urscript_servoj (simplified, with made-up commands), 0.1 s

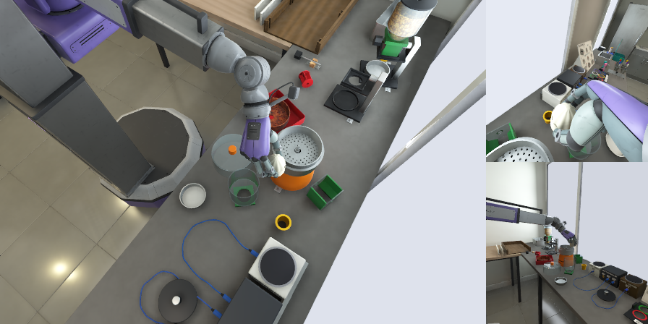R joints 88 83 170 -39 -56 103, -15 -771 233, 10 -44 -89, -97 -23 0, 43, tips 15 16 122, 24 74 123, 6 75 123, -8 29 65, -17 31 57. Torso joints 673. Base. Camera -296 -878 849, 35 26 -90, 56 -83 -2
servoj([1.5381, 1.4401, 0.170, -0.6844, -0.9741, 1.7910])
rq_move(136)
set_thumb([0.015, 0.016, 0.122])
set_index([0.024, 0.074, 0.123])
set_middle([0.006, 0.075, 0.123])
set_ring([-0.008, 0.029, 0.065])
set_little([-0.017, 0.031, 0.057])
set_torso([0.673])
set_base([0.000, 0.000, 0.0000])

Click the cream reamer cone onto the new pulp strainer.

servoj([1.4555, 1.4456, 0.179, -0.7018, -1.0184, 1.8428])
rq_move(177)
set_thumb([0.017, 0.050, 0.111])
set_index([0.022, 0.057, 0.120])
set_middle([0.006, 0.055, 0.116])
set_ring([-0.008, 0.028, 0.063])
set_little([-0.016, 0.031, 0.057])
set_base([0.000, 0.000, 0.0002])
